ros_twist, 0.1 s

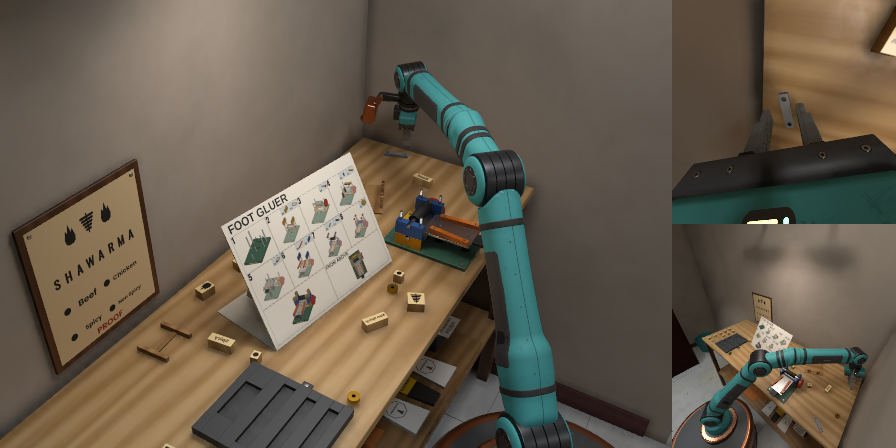R 734 -681 76, 6 -18 -98, -34 92 -19, 33. Base. Camera -43 1081 1110, 41 -70 -58, -86 -51 2

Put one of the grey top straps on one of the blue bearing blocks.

twist: {linear: {x: 0.004, y: -0.011, z: -0.040}, angular: {x: 0.00, y: 0.04, z: -0.08}}
gripper: {position: 0.033}
cmd_vel: {linear: {x: 0.000, y: 0.000}, angular: {z: 0.00}}
